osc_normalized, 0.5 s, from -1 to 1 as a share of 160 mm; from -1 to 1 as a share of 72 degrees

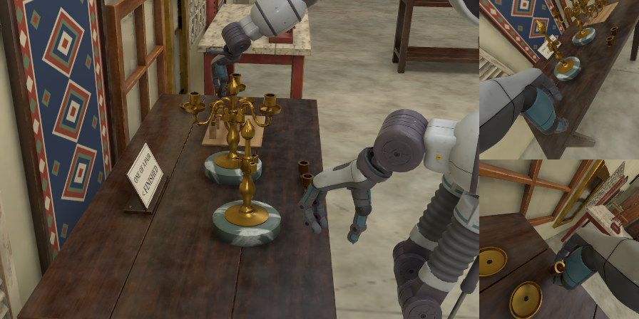R 717 -664 41, -1 -1 -100, 45 -89 1, 20, tips 21 34 153, 30 78 155, 5 72 155. L 311 408 136, -1 0 -100, -88 47 1, 50, tips 21 -23 153, 30 -93 154, 6 -93 154. Camera 371 1400 741, 12 -90 -43, -99 -14 1

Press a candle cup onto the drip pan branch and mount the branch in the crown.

[0.000, 0.000, 0.000, 0.000, 0.000, 0.000, 0.95, 0.007, 0.088, -0.028, -0.004, -0.059, -0.023, 0.006, -0.028, -0.011, 0.000, 0.000, 0.000, 0.000, 0.000, 0.000, 0.16, 0.000, 0.000, 0.000, 0.000, 0.000, 0.000, 0.000, 0.000, 0.000]
